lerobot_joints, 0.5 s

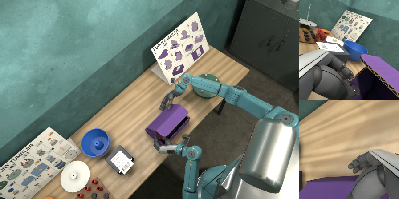R joints 67 19 -46 50 93 -70 62, 625 -68 890, -28 94 -20, 60 1 -80, 92, tips 16 -7 124, 21 100 125, 4 100 125. L joints 25 11 -50 117 -47 -91 136, 530 104 912, 86 -27 -42, -30 -95 0, 8, tips 16 -35 125, 21 -58 126, 4 -57 125. Torso joints 262. Base. Camera 240 305 2067, 38 -27 -89, -74 -66 -11
{"right_j1.pos": 66.8, "right_j2.pos": 19.5, "right_j3.pos": -46.3, "right_j4.pos": 49.9, "right_j5.pos": 93.2, "right_j6.pos": -69.8, "right_j7.pos": 62.2, "right_grip.pos": 96, "right_thumb_x.pos": 15.8, "right_thumb_y.pos": -7.0, "right_thumb_z.pos": 124.4, "right_index_x.pos": 21.2, "right_index_y.pos": 100.4, "right_index_z.pos": 125.3, "right_middle_x.pos": 4.5, "right_middle_y.pos": 100.2, "right_middle_z.pos": 125.4, "left_j1.pos": 25.3, "left_j2.pos": 10.9, "left_j3.pos": -50.0, "left_j4.pos": 116.9, "left_j5.pos": -46.8, "left_j6.pos": -90.8, "left_j7.pos": 135.5, "left_grip.pos": 8, "left_thumb_x.pos": 15.6, "left_thumb_y.pos": -34.9, "left_thumb_z.pos": 125.0, "left_index_x.pos": 21.3, "left_index_y.pos": -58.3, "left_index_z.pos": 125.9, "left_middle_x.pos": 4.4, "left_middle_y.pos": -57.3, "left_middle_z.pos": 124.9, "t1.pos": 262.4, "forward.pos": 0.0, "left.pos": 0.0, "turn_left.pos": 0.0}

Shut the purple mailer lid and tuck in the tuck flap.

{"right_j1.pos": 66.7, "right_j2.pos": 19.6, "right_j3.pos": -46.3, "right_j4.pos": 50.1, "right_j5.pos": 93.2, "right_j6.pos": -69.7, "right_j7.pos": 62.3, "right_grip.pos": 97, "right_thumb_x.pos": 15.4, "right_thumb_y.pos": -7.3, "right_thumb_z.pos": 124.0, "right_index_x.pos": 21.1, "right_index_y.pos": 100.6, "right_index_z.pos": 125.2, "right_middle_x.pos": 4.4, "right_middle_y.pos": 100.3, "right_middle_z.pos": 125.3, "left_j1.pos": 23.8, "left_j2.pos": 12.0, "left_j3.pos": -50.6, "left_j4.pos": 119.2, "left_j5.pos": -47.4, "left_j6.pos": -90.5, "left_j7.pos": 135.6, "left_grip.pos": 20, "left_thumb_x.pos": 15.6, "left_thumb_y.pos": -29.2, "left_thumb_z.pos": 124.2, "left_index_x.pos": 21.4, "left_index_y.pos": -63.9, "left_index_z.pos": 125.2, "left_middle_x.pos": 4.4, "left_middle_y.pos": -63.5, "left_middle_z.pos": 124.7, "t1.pos": 262.4, "forward.pos": 0.2, "left.pos": 0.0, "turn_left.pos": 0.0}
